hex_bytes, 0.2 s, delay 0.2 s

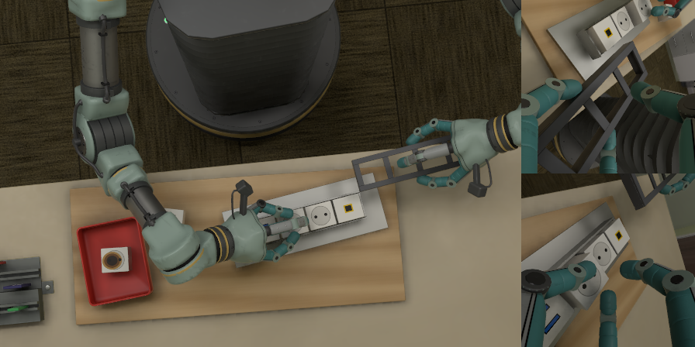R 65 1244 22, 79 58 21, 50 -41 -77, 29, tips 0 -22 146, 19 11 146, -20 12 146. L 278 1224 134, -73 65 -20, -64 -76 -16, 58, tips 0 34 147, 33 -19 147, -34 -20 147. Base. Camera 1354, 1 100 9, 100 -1 0

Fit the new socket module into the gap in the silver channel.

800800800800800800DA28008008008068008147F1801814800800800800800800B27800800800800800800800800800800800800
